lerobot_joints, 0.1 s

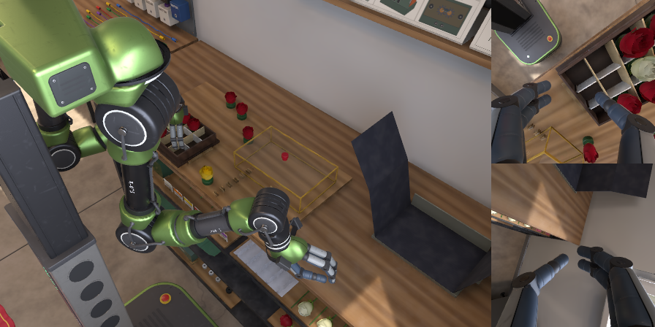R joints 58 -16 138 0 -110 0, 280 -537 247, 42 -66 -62, 33 -52 79, 13, tips 0 -15 146, 12 14 146, -12 14 147. L joints -15 -15 120 -37 -86 -119, 398 204 119, 0 1 -100, 64 77 1, 66, tips 0 42 146, 12 -41 147, -12 -40 146. Torso joints 780. Base. Camera -203 -835 1164, 46 53 -71, 74 -68 -3
{"right_j1.pos": 57.9, "right_j2.pos": -16.4, "right_j3.pos": 138.4, "right_j4.pos": 0.1, "right_j5.pos": -110.1, "right_j6.pos": -0.3, "right_grip.pos": 10, "right_thumb_x.pos": 0.0, "right_thumb_y.pos": -15.4, "right_thumb_z.pos": 145.7, "right_index_x.pos": 11.5, "right_index_y.pos": 14.5, "right_index_z.pos": 146.3, "right_middle_x.pos": -11.5, "right_middle_y.pos": 13.9, "right_middle_z.pos": 146.7, "left_j1.pos": -15.2, "left_j2.pos": -14.8, "left_j3.pos": 119.9, "left_j4.pos": -36.6, "left_j5.pos": -86.4, "left_j6.pos": -118.7, "left_grip.pos": 52, "left_thumb_x.pos": 0.0, "left_thumb_y.pos": 42.1, "left_thumb_z.pos": 145.5, "left_index_x.pos": 11.5, "left_index_y.pos": -40.9, "left_index_z.pos": 146.6, "left_middle_x.pos": -11.5, "left_middle_y.pos": -40.4, "left_middle_z.pos": 146.1, "t1.pos": 779.6, "forward.pos": 0.0, "left.pos": 0.0, "turn_left.pos": 0.0}

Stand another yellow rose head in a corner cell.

{"right_j1.pos": 57.9, "right_j2.pos": -16.3, "right_j3.pos": 138.3, "right_j4.pos": 0.2, "right_j5.pos": -110.1, "right_j6.pos": -0.4, "right_grip.pos": 10, "right_thumb_x.pos": 0.0, "right_thumb_y.pos": -15.1, "right_thumb_z.pos": 145.8, "right_index_x.pos": 11.5, "right_index_y.pos": 14.2, "right_index_z.pos": 146.3, "right_middle_x.pos": -11.5, "right_middle_y.pos": 13.8, "right_middle_z.pos": 146.8, "left_j1.pos": -29.9, "left_j2.pos": -10.5, "left_j3.pos": 115.1, "left_j4.pos": -39.5, "left_j5.pos": -94.2, "left_j6.pos": -107.6, "left_grip.pos": 52, "left_thumb_x.pos": 0.0, "left_thumb_y.pos": 41.8, "left_thumb_z.pos": 145.3, "left_index_x.pos": 11.5, "left_index_y.pos": -41.2, "left_index_z.pos": 146.6, "left_middle_x.pos": -11.5, "left_middle_y.pos": -40.7, "left_middle_z.pos": 146.1, "t1.pos": 779.6, "forward.pos": 0.0, "left.pos": -0.1, "turn_left.pos": 0.0}
